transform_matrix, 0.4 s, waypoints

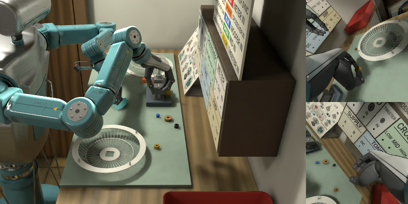R 601 -93 1046, 0 0 -100, 97 23 0, 24, tips 15 28 124, 24 66 125, 6 66 126. L 429 20 909, 0 0 -100, -77 64 0, 6, tips 18 -32 106, 18 -61 108, 6 -45 63. Base. Camera 573 -1144 1671, 1 84 -54, 100 -1 1
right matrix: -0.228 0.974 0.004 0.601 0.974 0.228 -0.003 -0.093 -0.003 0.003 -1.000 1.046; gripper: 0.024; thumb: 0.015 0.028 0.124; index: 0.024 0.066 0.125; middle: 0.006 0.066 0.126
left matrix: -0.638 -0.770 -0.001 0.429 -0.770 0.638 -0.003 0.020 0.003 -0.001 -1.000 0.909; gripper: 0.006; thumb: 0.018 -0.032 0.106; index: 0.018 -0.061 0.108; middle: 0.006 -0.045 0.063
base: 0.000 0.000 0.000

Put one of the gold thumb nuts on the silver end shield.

right matrix: -0.229 0.974 0.004 0.602 0.974 0.229 -0.002 -0.093 -0.003 0.003 -1.000 1.046; thumb: 0.015 0.027 0.124; index: 0.024 0.067 0.125
left matrix: -0.567 -0.824 0.000 0.449 -0.824 0.567 -0.003 0.050 0.002 -0.001 -1.000 0.989; gripper: 0.000; thumb: 0.018 -0.035 0.105; index: 0.019 -0.056 0.106
